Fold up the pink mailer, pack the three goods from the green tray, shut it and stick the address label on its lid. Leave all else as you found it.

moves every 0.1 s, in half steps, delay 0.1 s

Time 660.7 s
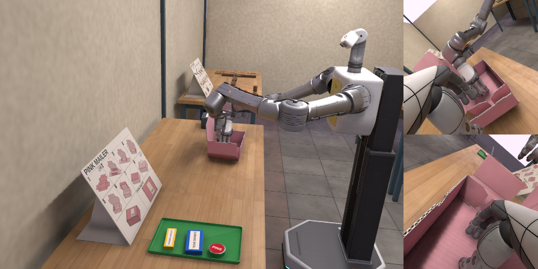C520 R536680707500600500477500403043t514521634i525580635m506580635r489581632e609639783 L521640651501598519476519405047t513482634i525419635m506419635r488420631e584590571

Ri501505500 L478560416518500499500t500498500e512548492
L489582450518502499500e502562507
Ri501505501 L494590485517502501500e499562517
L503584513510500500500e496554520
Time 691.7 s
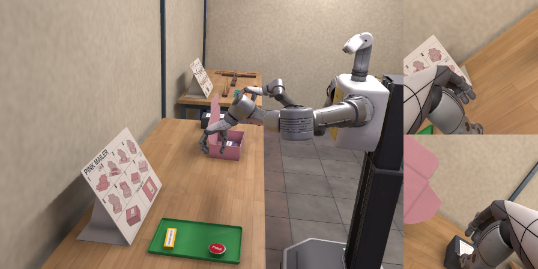C520 R560637772448585512418447520032t515527634i525575635m507575636r489575632e675663759 L511640600500600500599500487046t514480634i525418635m506418635r489417631e577578514

L460508396499496502500
L460508396
L459508398500496500500
L459508398
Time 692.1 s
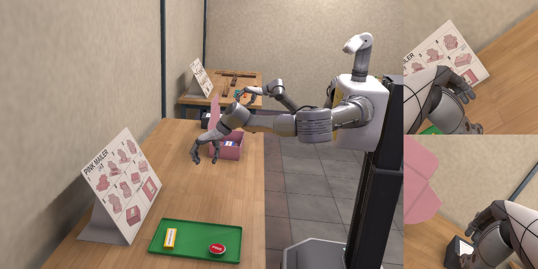C520 R560637772448585512418447520032t515527634i525575635m507575636r489575632e675663759 L502642578500600500599500489046t514480634i525418635m506418635r489417631e586576506

L459510398499496502500e524490483
L459510398
L458510399499496502500
L458512399
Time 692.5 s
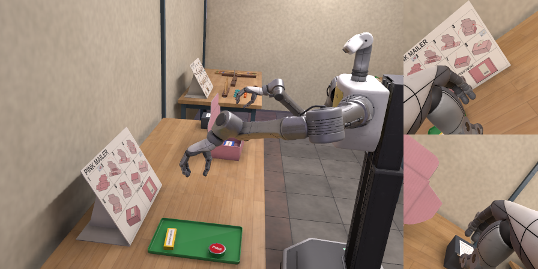C520 R560637772448585512418447520032t515527634i525575635m507575636r489575632e675663759 L493645556501600500600499491046t514480634i525418635m506418635r489417631e590575503

L458512399502496501500
L458514399
L458516399499496502500
L459516401e480512512
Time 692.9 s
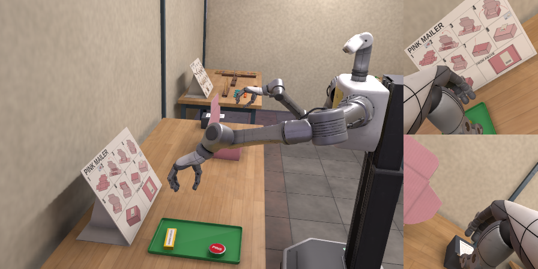C520 R560637772448585512418447520032t515527634i525575635m507575636r489575632e675663759 L485648537501600501600499493046t514480634i525418635m506418635r489417631e591576503

L461520405e475518516
L462526410499498502500e468526520
L471538431e467530522
L485546462
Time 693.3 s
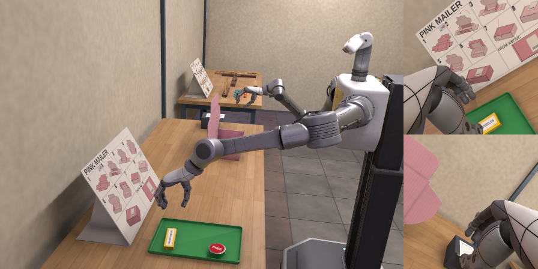C520 R560636772448585512418447520032t515527634i525575635m507575636r489575632e675663759 L476653516500600501600500494046t514480634i525418635m506418635r489417631e586579506

L496540486
L501520498
hold
hold
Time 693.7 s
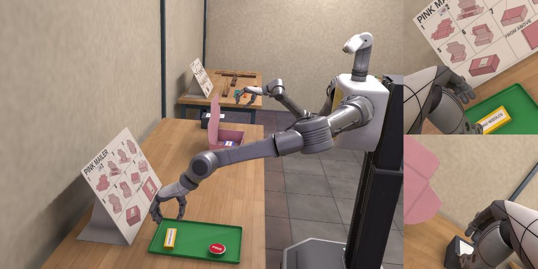C520 R560637772448585512418447520032t515527634i525575635m507575636r489575632e675663759 L473661510500600501600500495046t514480634i525418635m506418635r489417631e583584508

hold
hold
hold
L503496505
hold
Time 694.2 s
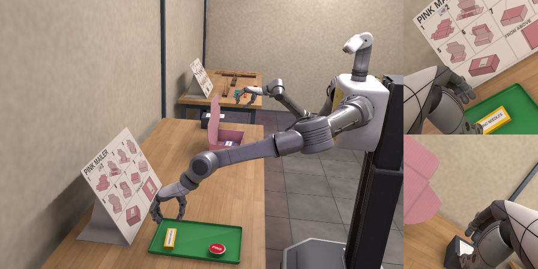C520 R560637772448585512418447520032t515527634i525575635m507575636r489575632e675663759 L473661510500600500600500495046t514480634i525418635m506418635r489417631e583584508

hold
hold
L503520503
L504544501
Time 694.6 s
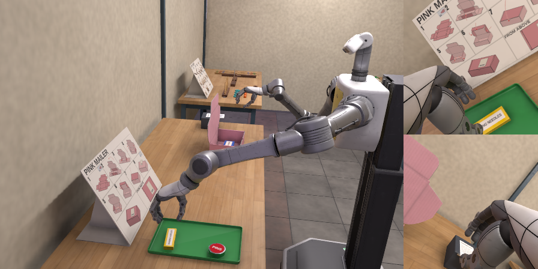C520 R560636772448585512418447520032t515527634i525575635m507575636r489575632e675663759 L473661511500600500600500495046t514480634i525418635m506418635r489417631e583584508

L503558500
L502558501
L503550500
L503540503t500499500i500502500m500502500r500501500
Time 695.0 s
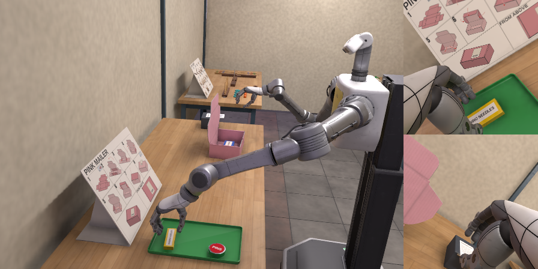C520 R560637772448585512418447520032t515527634i525575635m507575636r489575632e675663759 L474673511500600500600500495046t514480634i525418635m506418635r489417631e582590509

L503528500t501496500i500505500m500505500r500505500
L503518503i500505500m500505500
Lt501496500i500505500m500505500r500504500
L503500500t500497500i500505500m500505500r500504500
